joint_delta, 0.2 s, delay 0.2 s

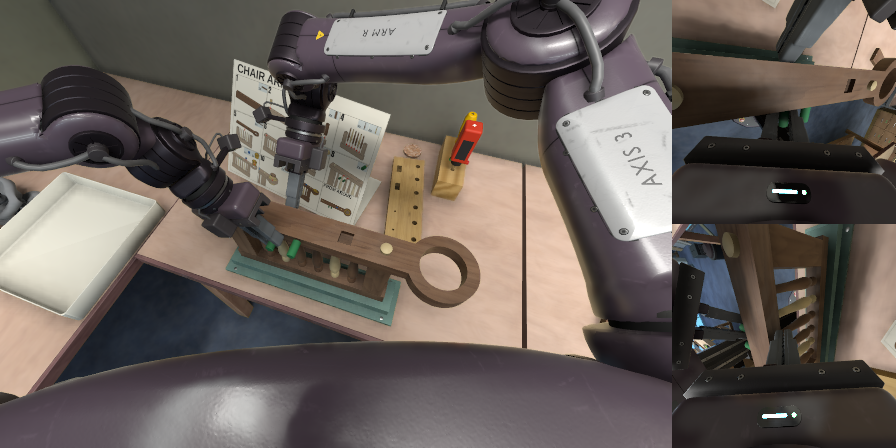R joints 105 -4 -120 63 -68 67 90, 437 68 244, -59 23 -78, 72 -29 -63, 1. L joints 109 61 -109 128 -57 23 142, 361 101 251, -12 -49 -86, -32 -81 50, 13. Torso joints 809. Base. Camera 125 -1 685, 51 -2 -86, -4 -100 0

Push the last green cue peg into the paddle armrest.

R497497500499500507499505 L501509501507505488501487 B500500500
